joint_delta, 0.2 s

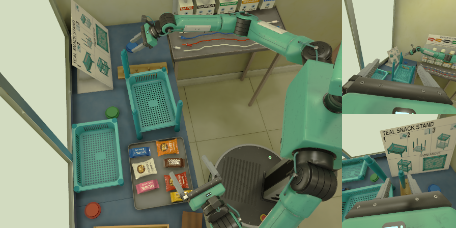R joints 63 38 -54 71 -116 47 -1, 861 -286 257, 72 32 -61, 41 -91 1, 48. L joints 15 40 29 134 -86 70 -15, 477 313 501, 68 -73 -7, -73 -67 -8, 110. Torso joints 762. Base. Camera 498 582 1433, 8 -42 -90, -97 -24 3

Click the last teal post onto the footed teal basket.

R505494499487489497506500 B500500500
